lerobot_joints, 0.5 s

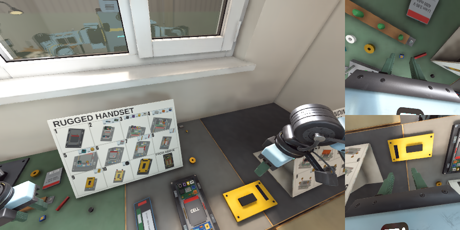R joints 110 75 -87 133 -92 90 39, 364 -320 135, 0 0 -100, -33 94 0, 47. L joints 122 97 -116 132 76 -76 66, 303 431 50, 0 0 -100, 48 -87 0, 40. Torso joints 420. Base. Head -3 41. Camera 191 -4 535, 75 -4 -66, -5 -100 0
{"right_j1.pos": 110.5, "right_j2.pos": 74.8, "right_j3.pos": -86.7, "right_j4.pos": 132.9, "right_j5.pos": -91.7, "right_j6.pos": 89.8, "right_j7.pos": 38.6, "right_grip.pos": 43, "left_j1.pos": 121.9, "left_j2.pos": 96.9, "left_j3.pos": -116.2, "left_j4.pos": 132.1, "left_j5.pos": 75.7, "left_j6.pos": -76.1, "left_j7.pos": 66.1, "left_grip.pos": 36, "t1.pos": 419.9, "forward.pos": 0.0, "left.pos": 0.0, "turn_left.pos": 0.0, "pan.pos": -2.9, "tilt.pos": 41.2}

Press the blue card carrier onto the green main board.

{"right_j1.pos": 110.5, "right_j2.pos": 74.9, "right_j3.pos": -86.7, "right_j4.pos": 132.9, "right_j5.pos": -91.7, "right_j6.pos": 89.8, "right_j7.pos": 38.6, "right_grip.pos": 43, "left_j1.pos": 117.8, "left_j2.pos": 95.6, "left_j3.pos": -119.3, "left_j4.pos": 131.3, "left_j5.pos": 71.5, "left_j6.pos": -70.0, "left_j7.pos": 68.8, "left_grip.pos": 23, "t1.pos": 419.9, "forward.pos": 0.0, "left.pos": 0.0, "turn_left.pos": 0.0, "pan.pos": -2.8, "tilt.pos": 41.2}
